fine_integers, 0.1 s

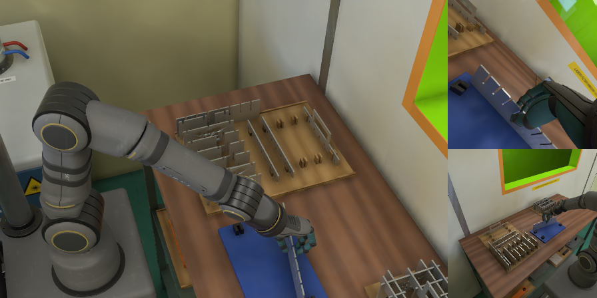R 447 -139 67, 0 0 -100, 98 -19 0, 12, tips 13 27 105, 18 52 105, 3 51 105. Base. Camera 116 -702 1015, 22 65 -72, 95 -32 0
44729,-13933,6667,24163,20007,3,1223,1336,2661,10486,1807,5163,10550,341,5126,10515,0,0,0

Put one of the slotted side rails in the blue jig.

44741,-13917,6694,24538,19587,89,1204,1322,2676,10485,1810,5170,10549,338,5058,10554,6,-1,0
